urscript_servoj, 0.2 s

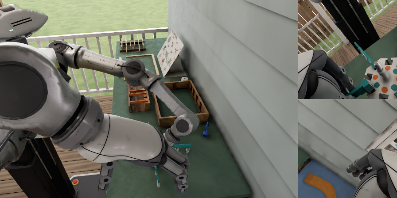R joints 5 97 44 113 99 -99 29, 443 -532 547, 0 0 -100, 100 0 0, 104, tips 9 -10 133, 25 112 135, 7 113 135, -11 113 131. L joints 89 -2 -105 37 -36 94 45, 502 -166 114, -7 -1 -100, 100 -1 -7, 1, tips 17 -41 134, 25 -59 135, 7 -59 135, -11 -47 60. Torso joints 772. Base. Camera 451 -730 852, 6 80 -59, 99 -10 -4
servoj([0.0952, 1.6887, 0.7629, 1.9670, 1.7281, -1.7262, 0.5021]) # right
rq_move(0) # right
set_thumb([0.009, -0.010, 0.133]) # right
set_index([0.025, 0.112, 0.135]) # right
set_middle([0.007, 0.113, 0.135]) # right
set_ring([-0.011, 0.113, 0.131]) # right
servoj([1.5558, -0.0292, -1.8373, 0.6483, -0.6370, 1.6392, 0.7933]) # left
rq_move(252) # left
set_thumb([0.017, -0.041, 0.134]) # left
set_index([0.025, -0.059, 0.135]) # left
set_middle([0.007, -0.059, 0.135]) # left
set_ring([-0.011, -0.047, 0.060]) # left
set_torso([0.772])
set_base([0.000, 0.000, 0.0000])

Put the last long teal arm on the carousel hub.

servoj([1.5510, -0.0288, -1.8378, 0.6482, -0.6400, 1.6337, 0.7850]) # left
rq_move(255) # left
set_thumb([0.013, -0.054, 0.130]) # left
set_index([0.023, -0.052, 0.132]) # left
set_middle([0.006, -0.054, 0.132]) # left
set_ring([-0.011, -0.046, 0.060]) # left
set_base([0.000, 0.000, -0.0001])
